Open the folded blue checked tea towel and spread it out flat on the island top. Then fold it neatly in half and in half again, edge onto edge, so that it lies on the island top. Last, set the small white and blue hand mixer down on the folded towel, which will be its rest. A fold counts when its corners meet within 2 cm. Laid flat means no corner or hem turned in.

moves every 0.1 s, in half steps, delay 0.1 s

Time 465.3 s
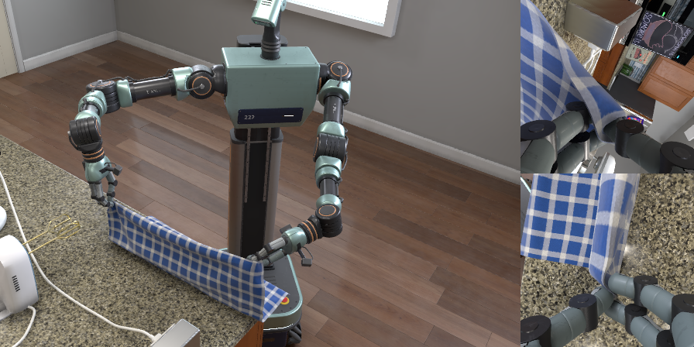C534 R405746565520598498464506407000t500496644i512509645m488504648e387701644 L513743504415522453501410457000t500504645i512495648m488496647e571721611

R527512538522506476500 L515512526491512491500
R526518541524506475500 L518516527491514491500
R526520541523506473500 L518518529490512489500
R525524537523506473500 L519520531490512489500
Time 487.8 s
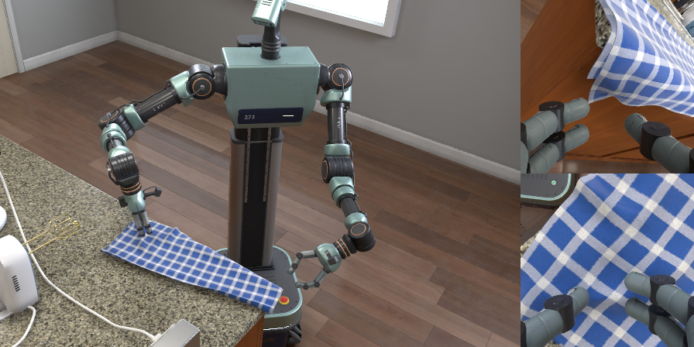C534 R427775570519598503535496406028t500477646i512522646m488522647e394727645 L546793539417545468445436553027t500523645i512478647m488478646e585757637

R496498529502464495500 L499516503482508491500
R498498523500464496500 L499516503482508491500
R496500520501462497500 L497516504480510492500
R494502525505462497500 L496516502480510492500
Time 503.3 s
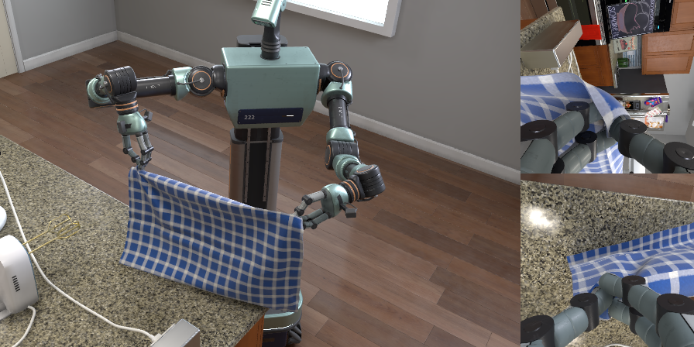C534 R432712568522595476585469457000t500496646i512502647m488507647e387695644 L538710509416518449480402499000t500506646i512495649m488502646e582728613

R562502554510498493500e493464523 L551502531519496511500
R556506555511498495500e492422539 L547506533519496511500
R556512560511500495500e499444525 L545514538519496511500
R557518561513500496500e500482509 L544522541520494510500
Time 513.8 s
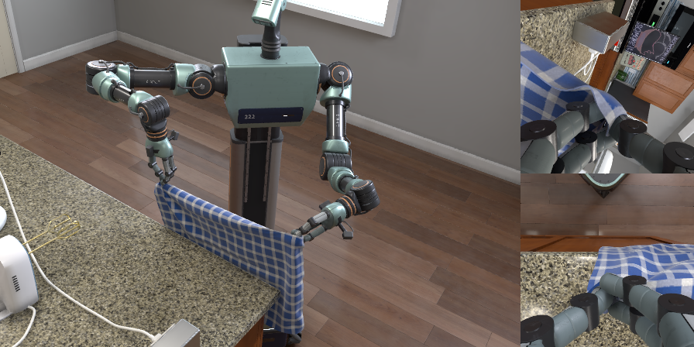C534 R440739586506600501584495446000t500496645i512503647m488507647e386686647 L540735520418521447503409459000t500506646i512495649m488502646e580748626

R449506473498500505500 L455500475
R449504473498498505500e502492499 L455498475499502503500
R449504473e503480501 L455498475
R450502475497498504500e501486497 L457496476500502500500
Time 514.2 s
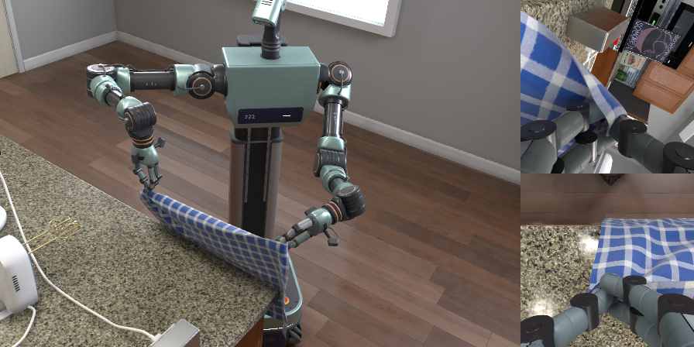C534 R429741579502600501584499446000t500496645i512503647m488508647e386687646 L529736514417520447504409460000t500506646i512495649m488502646e574743622

R449500474496496502500e503496496 L458496478499504498500
R448500472495496503500e502492499 L459496480500504500500
R450500471492496502500 L461498483501504502500
R452498470492496502500 L463498484
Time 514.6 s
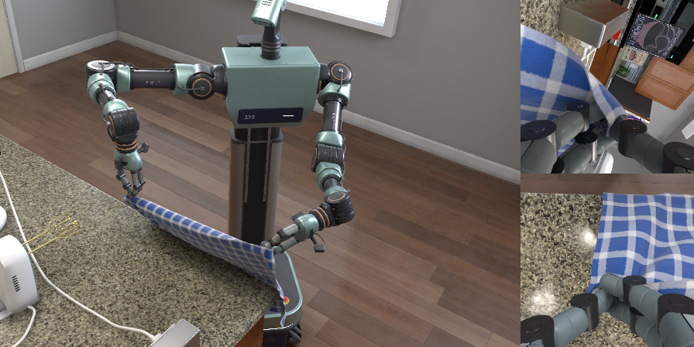C534 R418742572501600499586499448000t500496645i512503647m488508647e386685646 L520736508416520450503409460000t500506646i512495649m488502646e571734617

R453496472491496500500 L466496485498502501500
R456496473489498501500 L470496488
R464498475491498500500 L478498491499500503500
R472496483491498500500 L482496495499500503500
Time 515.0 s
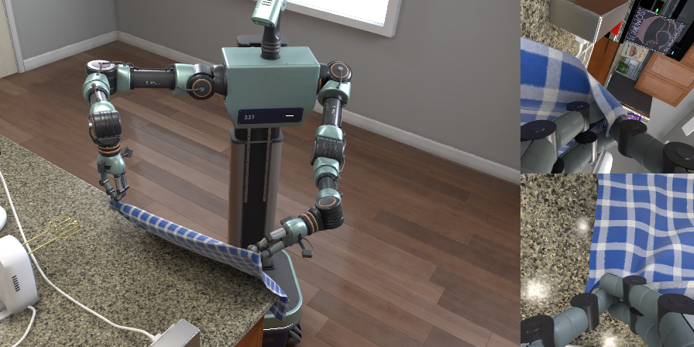C534 R407742564501600492587495451000t500496645i512503647m488508647e386685646 L512736504415519451503408460000t500506646i512495649m488502646e569725613

R488496493 L494496501
hold
hold
hold
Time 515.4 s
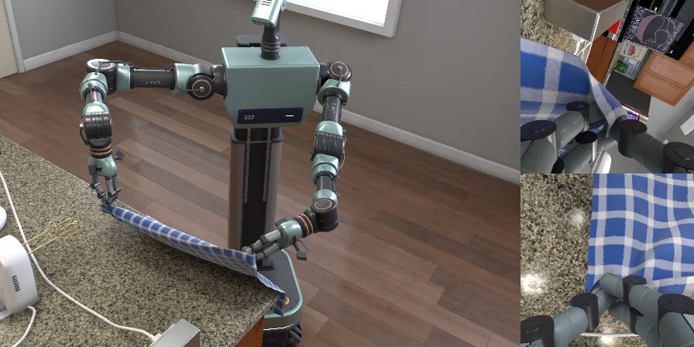C534 R403743561501599489587493452000t500496645i512503647m488508647e387684646 L509736503415518451504408460000t500506646i512495649m488502646e569721611

hold
hold
R502496508 L502496508
hold
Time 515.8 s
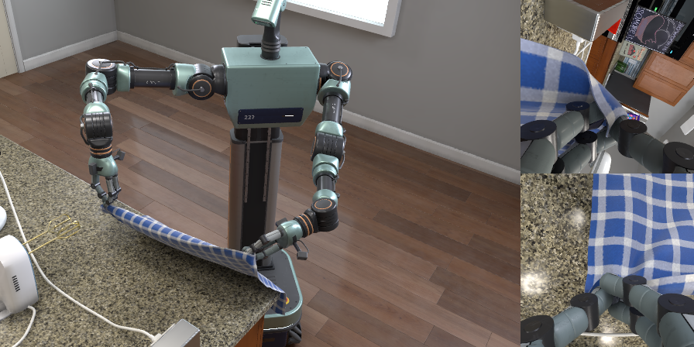C534 R404742561501599489587493452000t500496645i512503647m488508647e387684646 L509736503415518451504408460000t500506646i512495649m488502646e569721611

R502496508
hold
L503496505
hold
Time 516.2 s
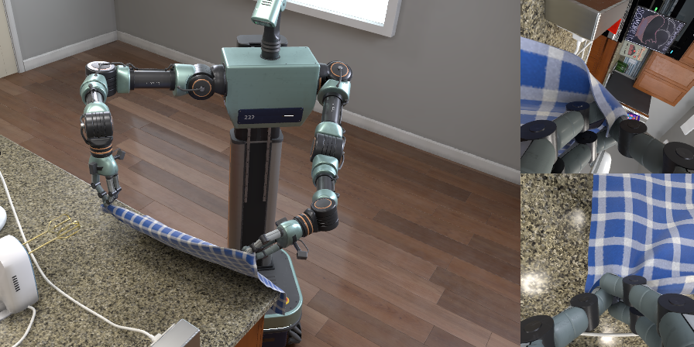C534 R404742561501599489587493452000t500496645i512503647m488508647e386686646 L509736503415518451503408460000t500506646i512495649m488502646e569722611

hold
hold
hold
hold
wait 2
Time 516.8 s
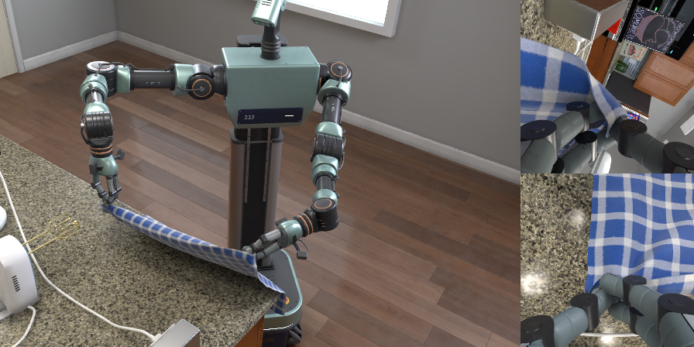C534 R404742561501599489587493452000t500496645i512503647m488508647e386686646 L509735503415518451504408460000t500506646i512495649m488502646e569722611

R501496506 L503496505
R500490504500502491500 L502488504501500502500
R496482502501506484500 L502480504
R495476503499504489500 L502476504501502502500
R495474504497498499500 L501476506
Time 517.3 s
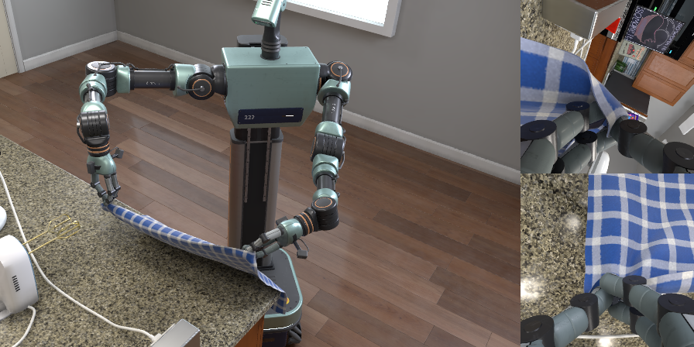C534 R404741561507599489586488450000t500496645i512503647m488508647e386685646 L509734503415518451504409460000t500506646i512495649m488502646e569721611

R499474503495496504500 L503474505499502503500
R499472503495498507500 L501472506498504501500
R499470503495498507500 L503472505
R497472504494498505500 L503476505498502501500
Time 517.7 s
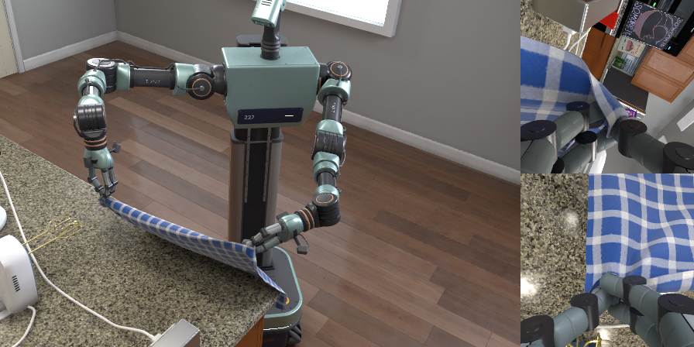C534 R403735560506599486587488452000t500496645i512503647m488507647e386684647 L509729503413517453504408460000t500506646i512495649m488502646e569719610

R497474504495498504500 L501478506498502501500
R497478504495498503500 L501480506497502499500
R498484505 L503484505
hold
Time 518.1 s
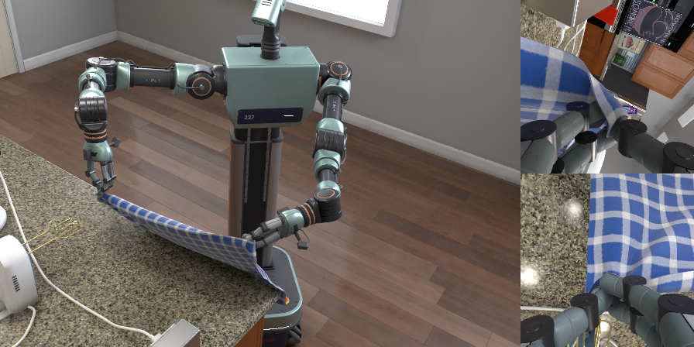C534 R402730559503598483588489453000t500496645i512503647m488508647e386685647 L508725503413516454503408461000t500506646i512495649m488502646e569717610

hold
hold
hold
hold
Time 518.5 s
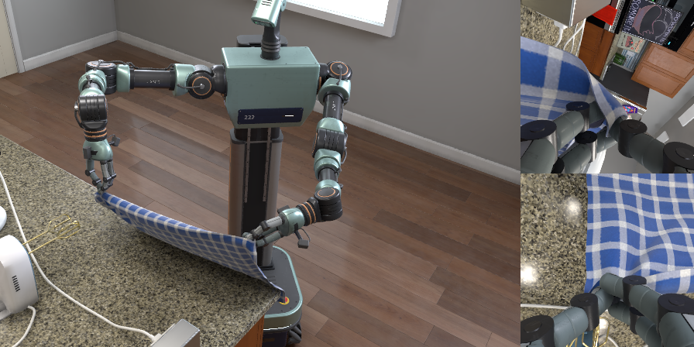C534 R402730559503598482588489454000t500496645i512503647m488508647e386685647 L509724503413516454503408461000t500506646i512495649m488502646e569717609

hold
hold
hold
hold
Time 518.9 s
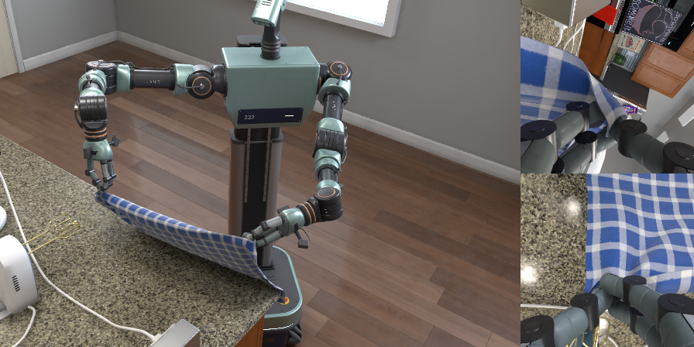C534 R402730559503598482588489454000t500496645i512503647m488508647e386685647 L509724503413516454503408461000t500506646i512495649m488502646e569717609

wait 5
R500494504500504491500 L503494505
R499490503501506484500 L502492504503498501500
R497484504499502494500 L501490506
R497480504496498506500 L500490509501500502500
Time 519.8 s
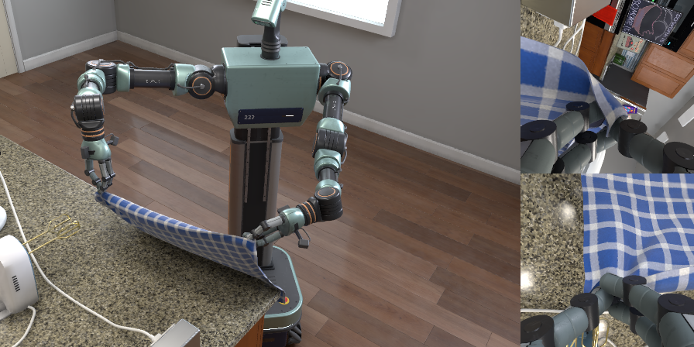C534 R402729559508598483586484451000t500496645i512503647m488508647e386684647 L509724503413517454503408460000t500506646i512495649m488502646e569717609

R499478503494498510500 L502490508500502500500
R497480504495498507500 L503488507499502498500
R497490504497500504500 L503490505
R500496504499500503500
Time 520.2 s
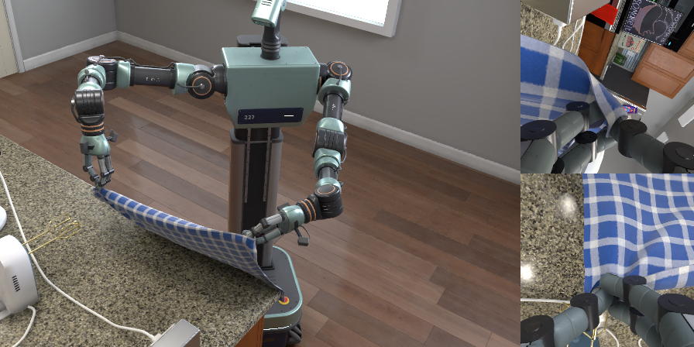C534 R401725558504598480587486453000t500496645i512503647m488508647e386682648 L509722503413517455503408460000t500506646i512495649m488502646e569717609

hold
hold
hold
hold
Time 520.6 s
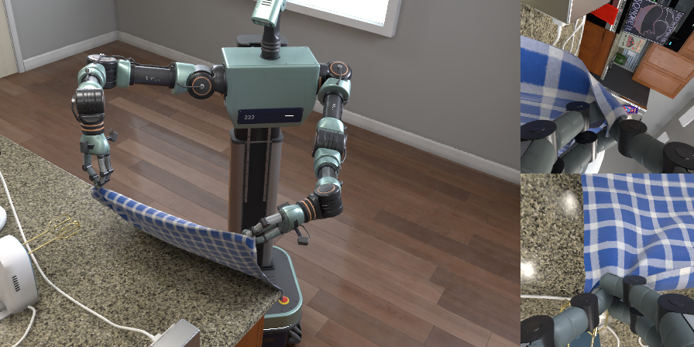C534 R400725558503598479587487453000t500496645i512503647m488508647e387681648 L508722503413517455503408460000t500506646i512495649m488502646e569716609

R501498506
hold
hold
hold
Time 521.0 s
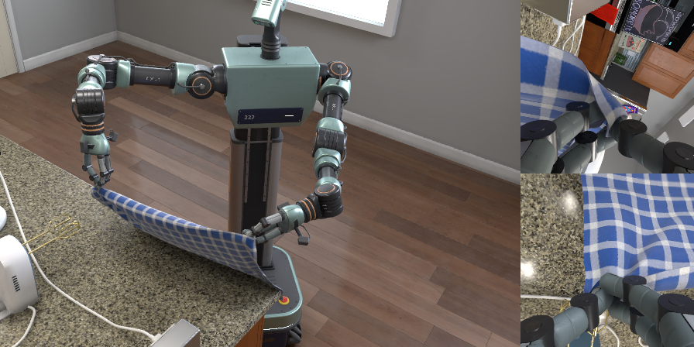C534 R400725558503598479587487453000t500496645i512503647m488508647e387681648 L508722503413517455503408460000t500506646i512495649m488502646e569716609

hold
hold
hold
hold
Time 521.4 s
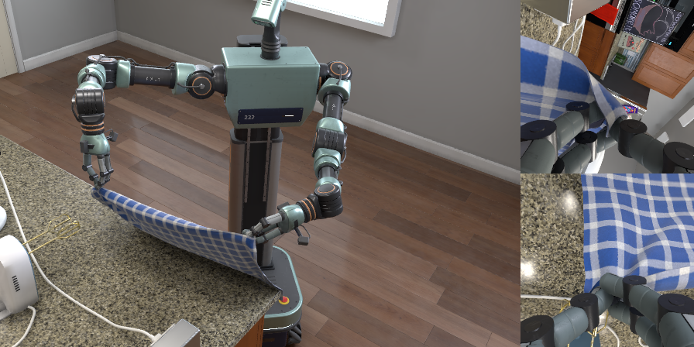C534 R400725558503598479587487453000t500496645i512503647m488508647e387681648 L508722503413517455503408460000t500506646i512495649m488502646e569716609

hold
hold
hold
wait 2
R504506509504502489500 L503508505
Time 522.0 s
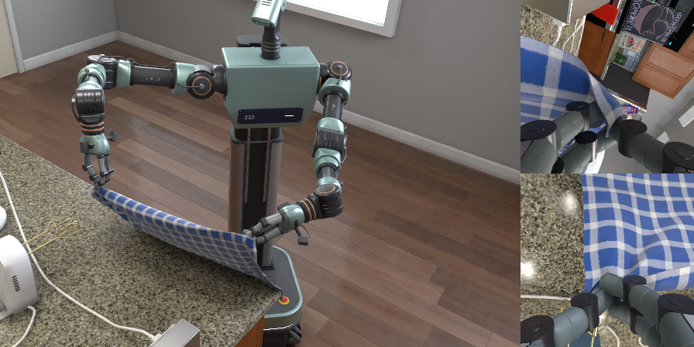C534 R400725558503598479587487453000t500496645i512503647m488508647e387681648 L508722503413517455503408460000t500506646i512495649m488502646e569716609

R506514513506506479500 L503520505501498502500
R509524518508504489500 L503532505
R512532521511502504500 L501540506
R515534526513500514500 L504542505
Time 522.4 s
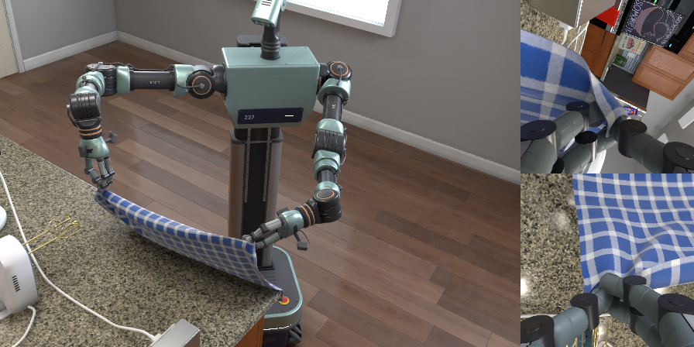C534 R402729560510598484585483450000t500496645i512503647m488507647e386687647 L508727503413517454504409460000t500506646i512495649m488502646e569718610

R520530528511500514500 L507544505499498498500
R521532530512502510500 L505544506499496498500
R518532529512504505500 L502544508497494499500
R516530528511504504500 L501538506497494499500
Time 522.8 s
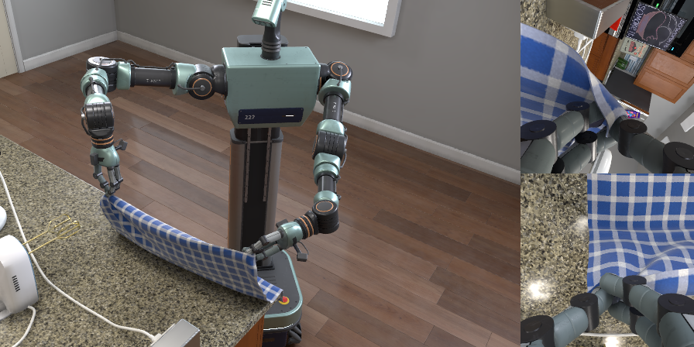C534 R406737565502600493585495448000t500496645i512503647m488508647e387683647 L509738503414517452504408460000t500506646i512495649m488502646e569719610

R514524524510504502500 L503532505499496498500
R509512518 L503516505
L505502506
hold
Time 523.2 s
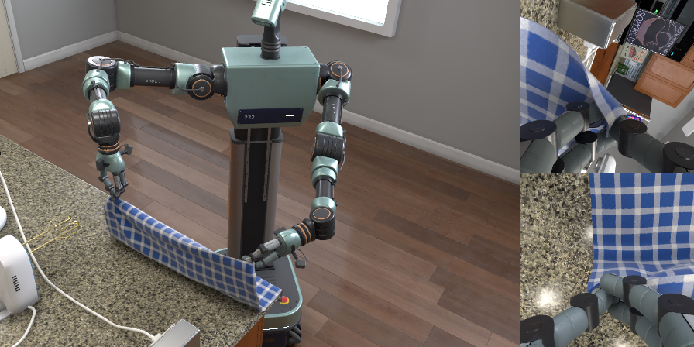C534 R408741568500600499584499446000t500496645i512503647m488508647e387682646 L509744503415518450504408461000t500506646i512495649m488502646e569722611

hold
R501498506 L501496506
hold
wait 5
R507510514504500500500 L511508513497502499500
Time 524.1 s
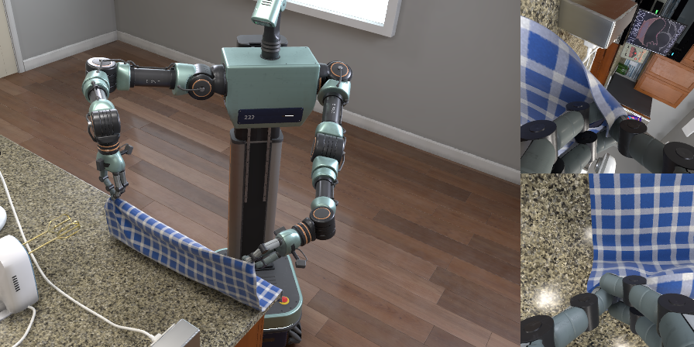C534 R408741568500600499584499446000t500496645i512503647m488508647e387683646 L509744503415518450504408461000t500506646i512495649m488502646e569722611

R514524524509500500500 L518520523496504495500
R520530532513500498500 L523528529495506494500
R523532538516502497500 L525528532495508494500
R525536541516502497500 L524528535495510494500
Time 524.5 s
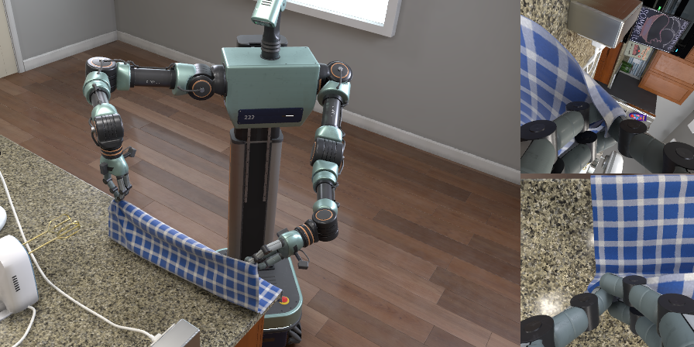C534 R410746572501600505584502446000t500496645i512503647m488508647e387683646 L511748507414519452500407463000t500506646i512495649m488502646e570728614

R525536541516500497500 L523530538495510494500
R525536541513500496500 L525530537494508492500
R522534540513502496500 L524532535494506492500
R525536541513502496500 L524534535493506490500
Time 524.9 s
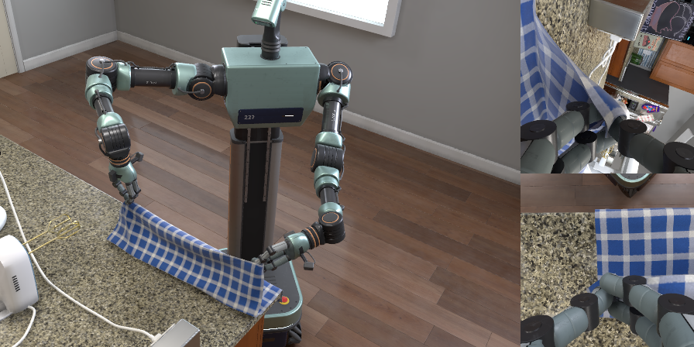C534 R415754580504599516584506446000t500496645i512503647m488508647e387684645 L516755514413522457493406467000t500506646i512495649m488502646e571737619

R524532540512500497500 L524530535493506490500
R526532539512500497500 L526532534495506489500
R525536541512500497500 L526532536495506489500
R525534541510500497500 L526532536495506489500
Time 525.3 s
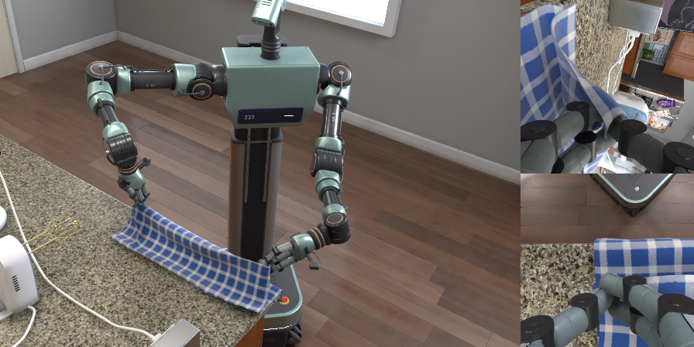C534 R421762587507596526584508446000t500496645i512503647m488508647e387685644 L521763521413527459484405472000t500506646i512495649m488502646e573745624

R524532540509500496500 L524530535497504488500
R519528535507500497500 L519526531495504489500
R516522528505502497500 L517520525496504491500
R511510519 L511510514
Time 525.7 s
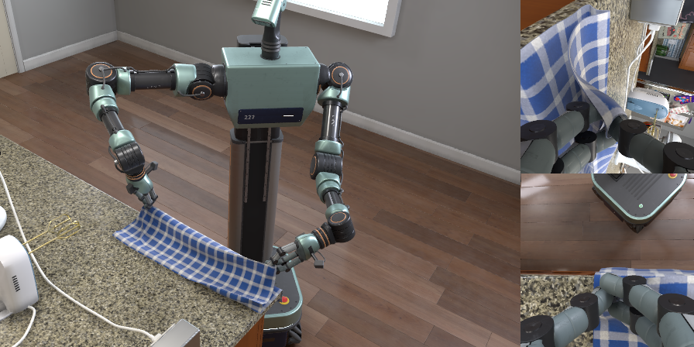C534 R426770595509594532584510447000t500496645i512503647m488508647e387687643 L526770527414533461475406476000t500506646i512495649m488502646e574751630

R504500509
hold
L501498502
hold
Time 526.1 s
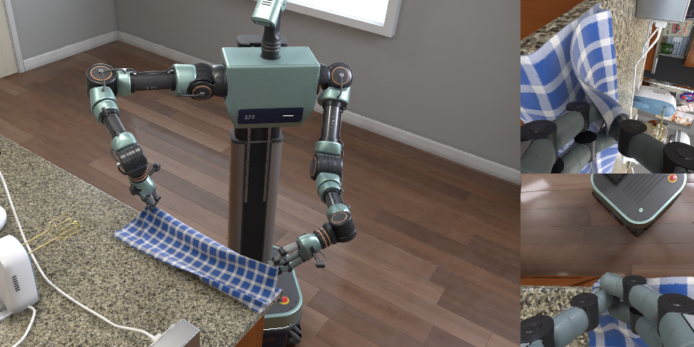C534 R427771597510594533584510446000t500496645i512503647m488508647e387689644 L527771529414534462473407477000t500506646i512495649m488502646e574752631

hold
hold
R500496504 L502498499
hold
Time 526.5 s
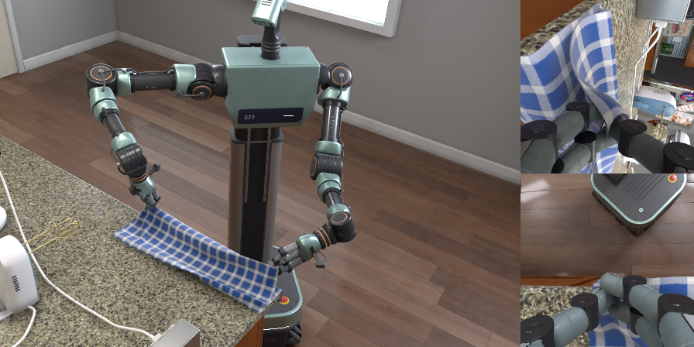C534 R427771597510594533584510446000t500496645i512503647m488508647e387689644 L527771529414534462473407477000t500506646i512495649m488502646e574752631

hold
hold
hold
hold
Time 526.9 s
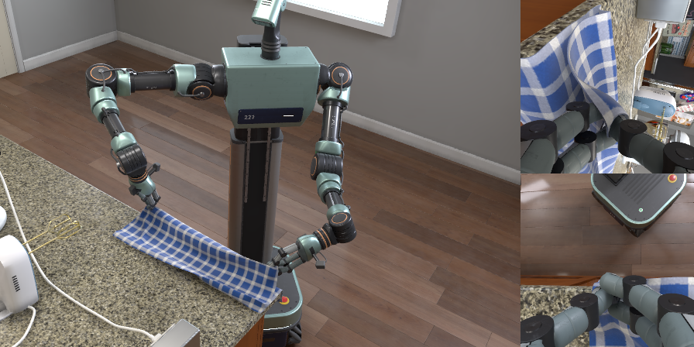C534 R427771597510594533584510446000t500496645i512503647m488508647e387689644 L527772528414534462473407477000t500506646i512495649m488502646e574752631

hold
hold
R496484497499498503500 L499494498
R493472490497498504500 L497490495
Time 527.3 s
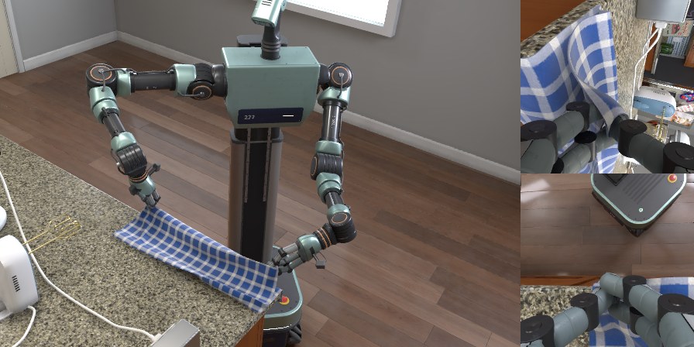C534 R427771597510594533584510446000t500496645i512503647m488508647e387689644 L527772528414534462473407477000t500506646i512495649m488502646e574752631

R492464488497500504500 L497486495
R492460493499500503500 L496486497500502500500
R494458501 L497482499
R498458505502498504500 L498482501
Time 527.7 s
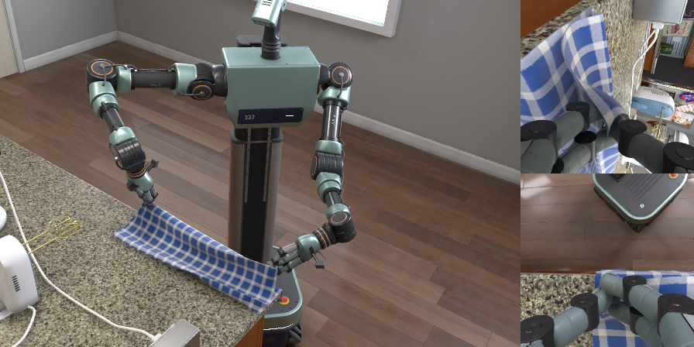C534 R425765594508594532584512447000t500496645i512503647m488508647e388684643 L526770527414534462473407477000t500506646i512495649m488502646e574750629

R502464508504498503500 L498482501
R505472511504498503500 L501486502
R511494519504500500500 L508500507
R515514526505500497500 L509510514
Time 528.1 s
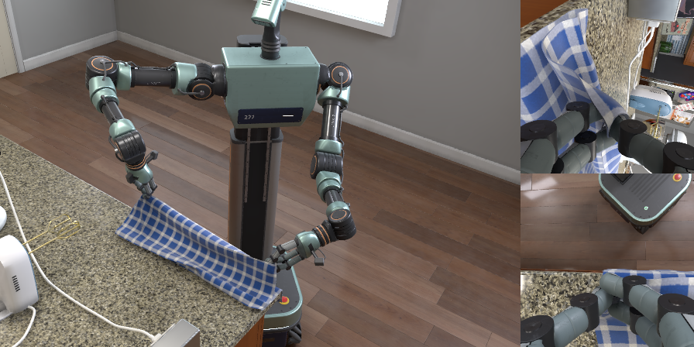C534 R425758594506594534584514448000t500496645i512503647m488508647e388681643 L526767527414534463473407477000t500506646i512495649m488502646e574750628

R516524528505500497500 L510514515
R516526528505500497500 L509514514501500497500
R515528526 L511516513
R514530524503500496500 L511514513
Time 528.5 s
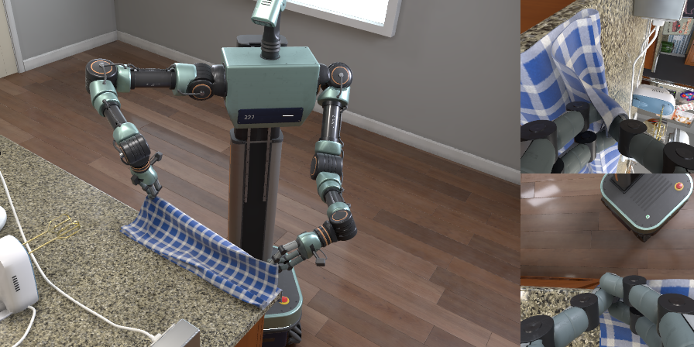C534 R428762599507592538585515449000t500496645i512503647m488508647e387684643 L527770529414535463472407477000t500506646i512495649m488502646e574752630

R512528521503502496500 L509514514499500498500
R510526520 L507512510
R506514513 L505506506
hold
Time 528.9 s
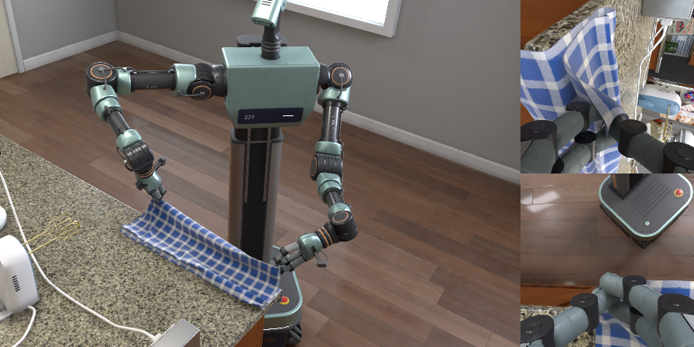C534 R431769603509591540584514448000t500496645i512503647m488508647e387688644 L529773531415536463471407477000t500506646i512495649m488502646e575754632

hold
hold
hold
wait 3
R493484495496500502500 L497486493502498504500
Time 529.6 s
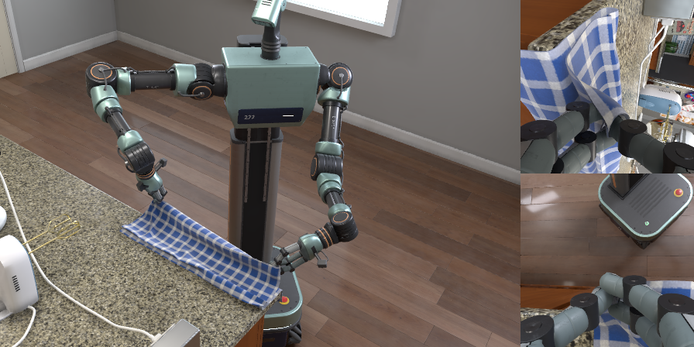C534 R431770603509591540584514448000t500496645i512503647m488508647e387687643 L529773531415536463471407477000t500506646i512495649m488502646e575754633

R485472483494498505500 L489472483503496507500
R478462473492498506500 L484460477504496509500
R476454469492498506500 L484454477505498511500
R475448468489500505500 L483448475505498511500
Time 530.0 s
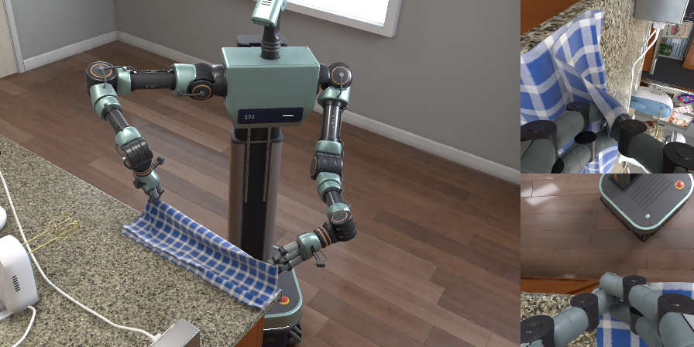C534 R428765599506593536584514448000t500496645i512503647m488508647e387686644 L527769528414534462475407474000t500506646i512495649m488502646e574751630

R474448468488500503500 L481446476503496510500
R474452470488498503500 L480446477503496510500
R473452471487498504500 L480444477504496509500
R476452469485498505500 L484444477504496509500
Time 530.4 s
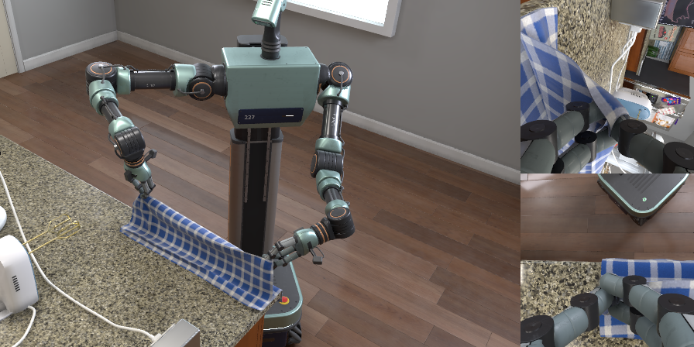C534 R423755590503596529584512448000t500496645i512503647m488508647e387685645 L522758522412528461483406471000t500506646i512495649m488502646e573745624

R476454469487498504500 L484446477502496508500
R474452468485500505500 L482444477502496508500
R476452469484500503500 L482444477503496507500
R474454468480498501500 L482444477503496505500
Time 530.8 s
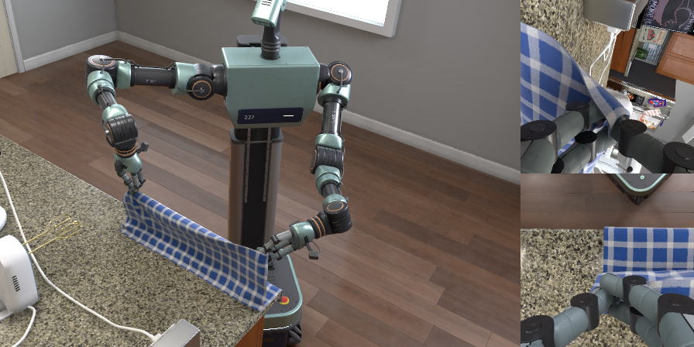C534 R417745582500598518585510448000t500496645i512503647m488508647e387682646 L518746516412524459489406468000t500506646i512495649m488502646e571738619

R471454467480498501500 L482444477503496505500
R472458465480498501500 L481448480503496507500
R472458465480498501500 L484444481503496507500
R474460464479496499500 L487448482503496505500
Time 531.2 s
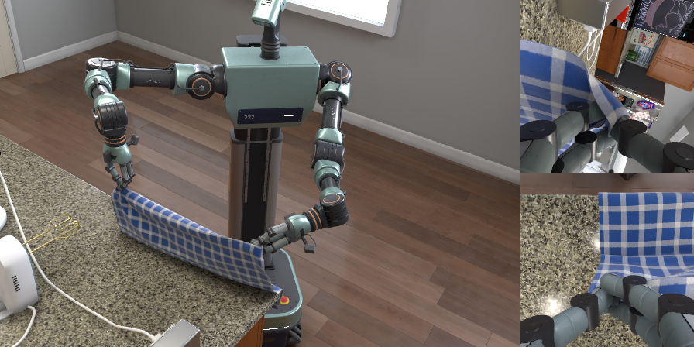C534 R411736574499600504585503448000t500496645i512503647m488508647e387682647 L513735510412521458495406465000t500506646i512495649m488502646e570730615

R471460463479496497500 L485448483503496505500
R468462462479496497500 L484450486505496506500
R470468466479496497500 L487456486505496506500
R476474474481496498500 L490464489504496503500
